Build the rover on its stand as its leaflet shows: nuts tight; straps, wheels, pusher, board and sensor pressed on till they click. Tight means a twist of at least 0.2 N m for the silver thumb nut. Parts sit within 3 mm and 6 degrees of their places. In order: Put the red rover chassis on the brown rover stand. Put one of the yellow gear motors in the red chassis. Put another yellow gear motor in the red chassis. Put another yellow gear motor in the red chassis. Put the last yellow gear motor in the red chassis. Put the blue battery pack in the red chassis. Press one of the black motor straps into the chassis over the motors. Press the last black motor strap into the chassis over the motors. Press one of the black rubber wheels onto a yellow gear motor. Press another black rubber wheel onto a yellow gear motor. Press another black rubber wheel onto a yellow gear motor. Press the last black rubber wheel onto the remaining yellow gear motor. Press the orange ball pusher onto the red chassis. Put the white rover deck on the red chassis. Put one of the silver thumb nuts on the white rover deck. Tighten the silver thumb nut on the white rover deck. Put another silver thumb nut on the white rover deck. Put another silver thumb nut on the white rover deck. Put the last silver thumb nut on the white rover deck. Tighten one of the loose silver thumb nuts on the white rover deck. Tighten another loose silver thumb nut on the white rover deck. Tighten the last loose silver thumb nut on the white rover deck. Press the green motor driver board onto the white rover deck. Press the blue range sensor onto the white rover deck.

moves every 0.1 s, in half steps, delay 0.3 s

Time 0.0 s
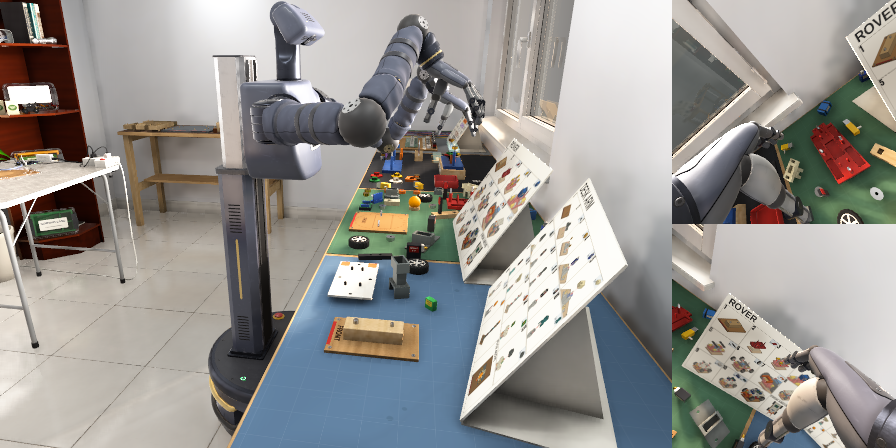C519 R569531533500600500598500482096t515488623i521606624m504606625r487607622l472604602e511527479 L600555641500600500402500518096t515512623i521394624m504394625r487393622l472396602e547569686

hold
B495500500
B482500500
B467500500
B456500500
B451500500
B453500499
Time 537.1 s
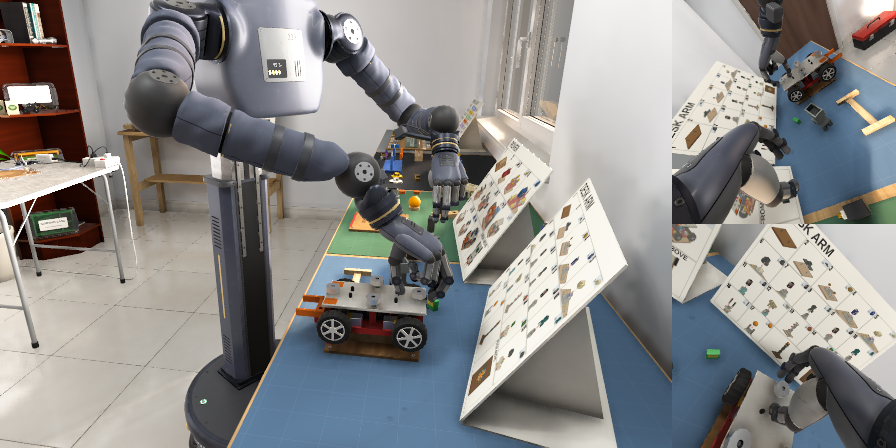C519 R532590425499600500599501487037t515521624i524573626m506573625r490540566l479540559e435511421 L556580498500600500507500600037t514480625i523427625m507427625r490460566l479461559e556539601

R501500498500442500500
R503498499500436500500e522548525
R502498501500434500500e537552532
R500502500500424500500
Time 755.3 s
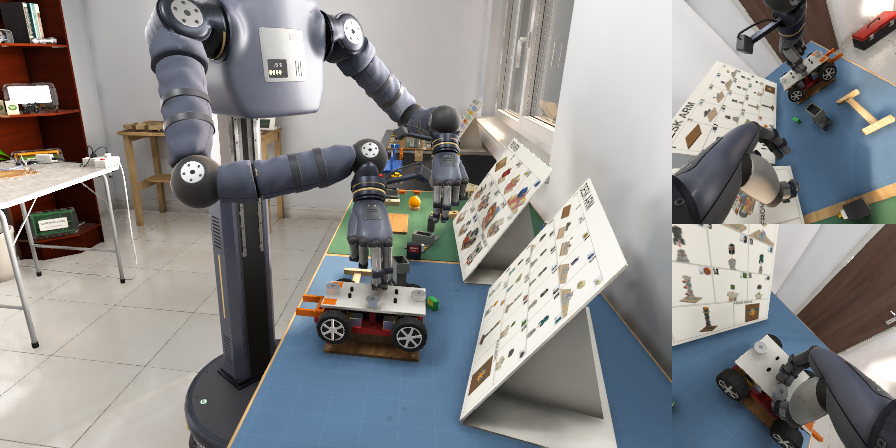C519 R517590436500600500519500402027t515527624i524568625m506569625r490543556l478542551e432548448 L556580498500600500507500600037t514480625i523427625m507427625r490460566l479461559e556539601

R497500501500394500500t500499500r501497504l501498504e438438443
R498500499503396499500t500501500r500498503
R498500499503400499500r500499503e480424445
R499500497503410499500r500500502l500500502
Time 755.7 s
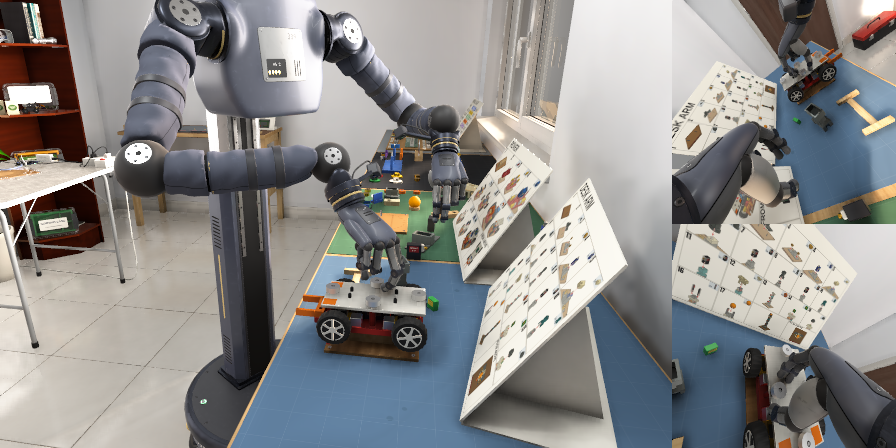C519 R516590436499600499577500437037t515520624i524572625m506572625r490541561l478540556e419541438 L556580498500600500507500600037t514480625i523427625m507427625r490460566l479461559e556539601

R500498496503424499500
R501498498501430498500r500501502
R499500497501428498500
R501500498502428501500
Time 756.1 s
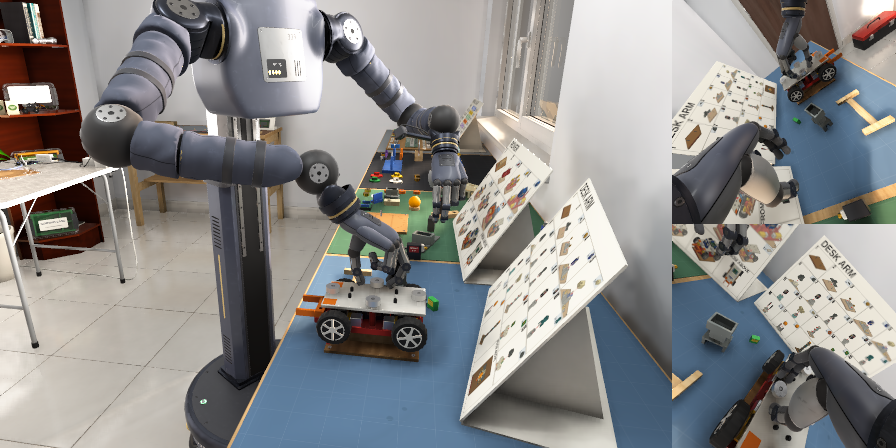C519 R516590435499600500600501502037t515521624i524572625m506573625r490539565l479539559e414526427 L556580498500600500507500600037t514480625i523427625m507427625r490460566l479461559e556539601

R503498499502426501500
R503498499503416499500
R503498499501406498500
R502500501500398500500
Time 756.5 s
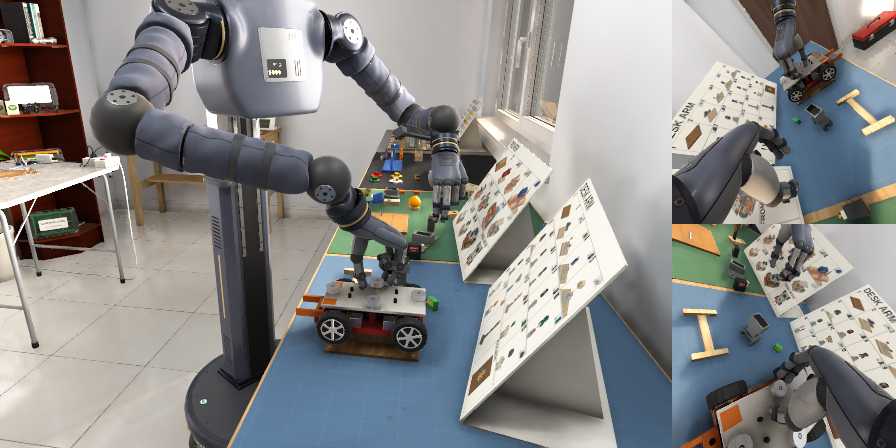C519 R516590435499600500581501559037t515521624i524572625m506573625r490540566l478539559e423521424 L556580498500600500507500600037t514480625i523427625m507427625r490460566l479461559e556539601

R503500499500396500500e609488522
R502500501499394502500
R502500501499398502500e607476535
R502502501499426502500
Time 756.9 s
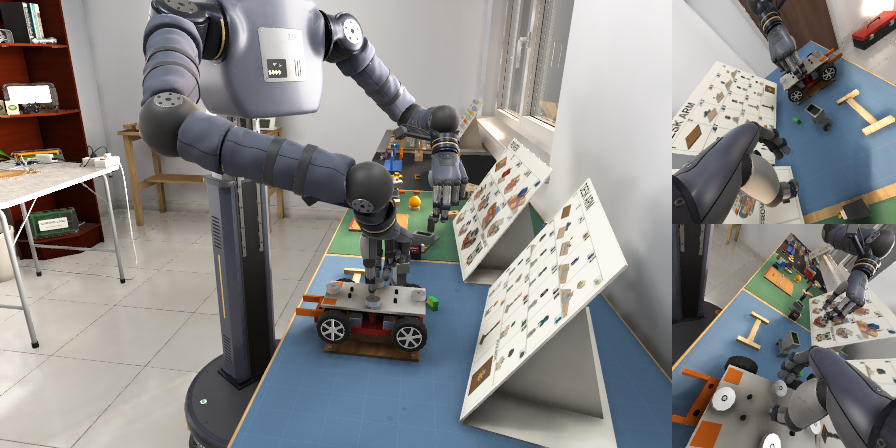C519 R516590435501600500529500596037t515521624i524572625m506573625r490540566l478539559e436521426 L556580498500600500507500600037t514480625i523427625m507427625r490460566l479461559e556539601

R501502498499458502500
R498504499499482502500
hold
hold
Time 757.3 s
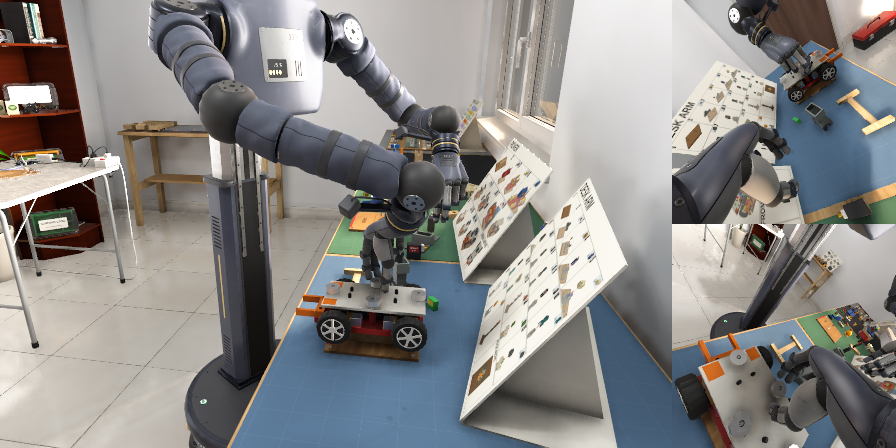C519 R517590435500600501467499594037t515521624i524572625m506573625r490540566l478539559e457517432 L556580498500600500507500600037t514480625i523427625m507427625r490460566l479461559e556539601

R500500500
hold
hold
hold
hold
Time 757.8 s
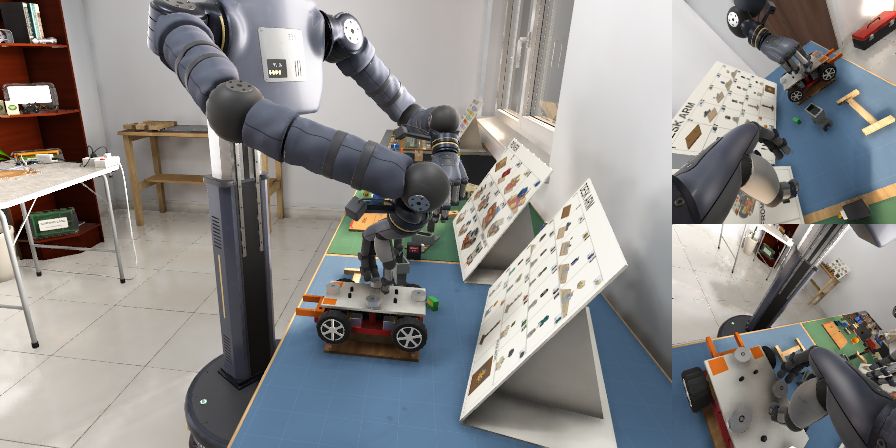C519 R517590435500600501463499593037t515521624i524572625m506573625r490540566l478539559e460517434 L556580498500600500507500600037t514480625i523427625m507427625r490460566l479461559e556539601

Rt500507500i500494500m500493500
Rt500504500i500497500m500497500
R498500499498502499500t500509498i499496499m500496499r500500499l501500499
Rt500502500i500498500m500498500r500499500l501500500
R498500499500506500500t500502501i500497501m500496501r500499500
R500500500500514500500t500500501r500500501l500500501
R500500500500532500500t500503500i500495500m500501500r500501500
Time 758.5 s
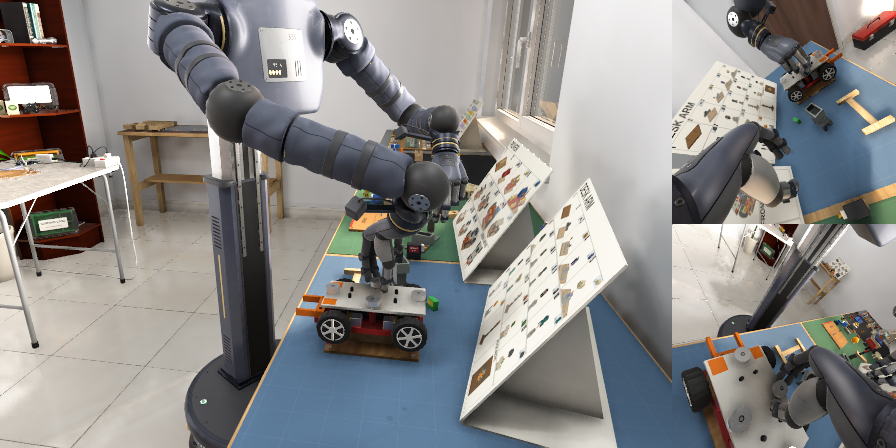C519 R517590435500600500463500593027t515526624i524568625m506568625r490540566l479539559e459517434 L556580498500600500507500600037t514480625i523427625m507427625r490460566l479461559e556539601

R498500499500550500500t500506499m500496499e454504476
R497500498500574500500t501517495i499491497m500491496r500500497l500500498
R498500499500594500500t503525490i498487495m499486494r500500497
R498500499501602498500t503522491r500500497l501500497e396508471
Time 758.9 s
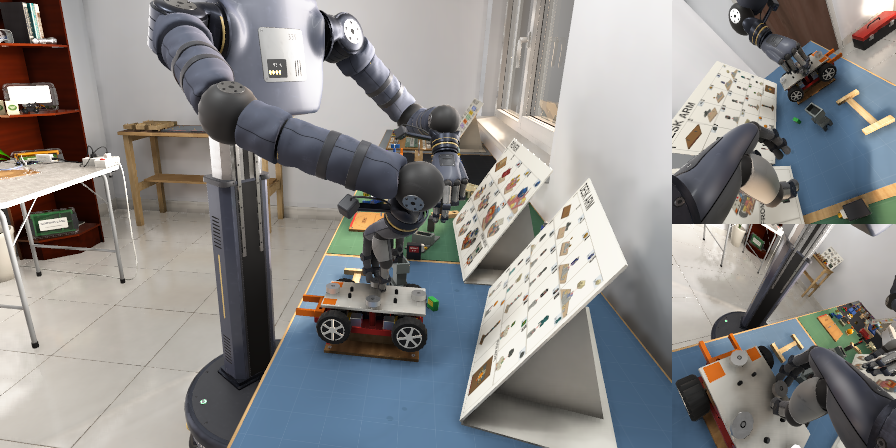C519 R517590435500600500475500597023t515529624i524566626m506566626r490540566l479539560e456518432 L556580498500600500507500600037t514480625i523427625m507427625r490460566l479461559e556539601

R498500499499602497500m499487495r500500497l501501497
R500498500499596497500t502521492i497488496r500500497
R501498498501588498500i497487496m500487495r500500497l500500498
R501500498500582500500i497488496r500500497l500500498
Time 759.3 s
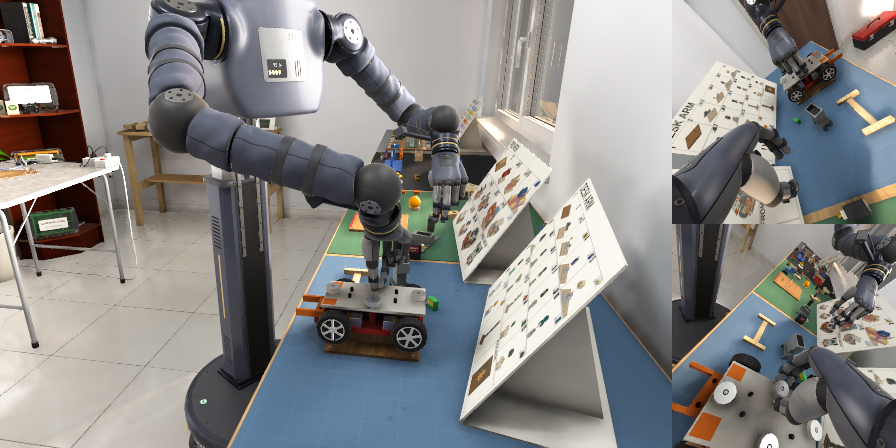C519 R516591435499600500539501592016t516533623i525564625m506565625r490540564l479539558e437520426 L556580498500600500507500600037t514480625i523427625m507427625r490460566l479461559e556539601

R501500498498576499500t501518494i498489497m500489496l500500498
R500500500498572499500t501519493r500501497l500501498e461518509
R500500500500570500500t500519493l500501498
R500502500500572500500t500515495i498492498m501491497l500501498
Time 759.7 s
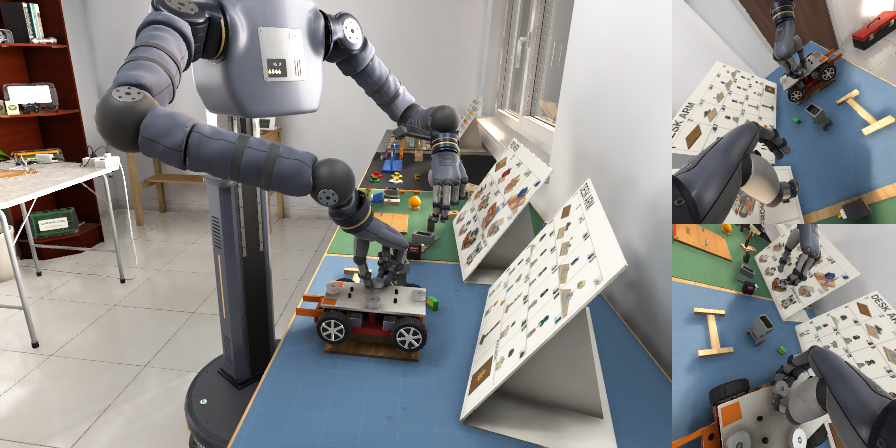C519 R516590435499600500588501547016t516533623i524564625m505564625r490540560l479540554e421519423 L556580498500600500507500600037t514480625i523427625m507427625r490460566l479461559e556539601

R501500498500576500500r499501499
R501500498498586499500m500491497l500501499
R501502498498596499500t501514496i498492498m500492497r500501499
R501500498498602499500t501513496i498493498r500501499
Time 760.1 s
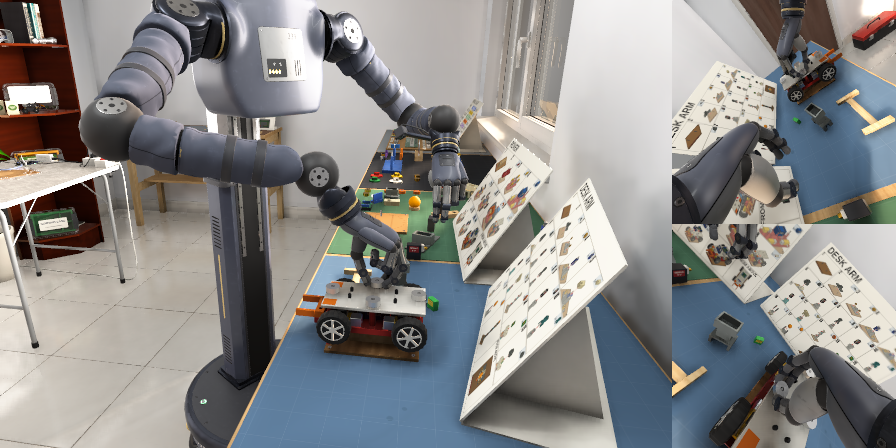C519 R516590436499600500600501496016t515533623i525563625m506564625r490541557l478541552e415524426 L556580498500600500507500600037t514480625i523427625m507427625r490460566l479461559e556539601

R501500498499604502500t502515495i498492497m500492497
R503502499499604502500r500501499
R503502499499604502500i498493498e585544557
R503500499499602502500t503516495
